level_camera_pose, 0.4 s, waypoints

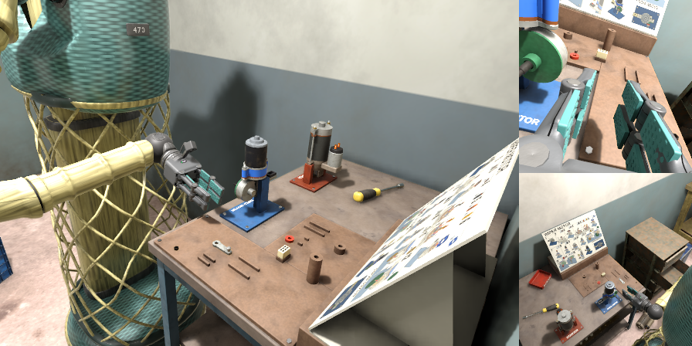R -100 419 718, 73 28 -63, -66 0 -76, 33. Base. Camera 490, 3 43 90, 100 -6 0
R475605430573528437434500424033 B500500500

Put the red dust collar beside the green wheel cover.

R490605414555568451435499424033
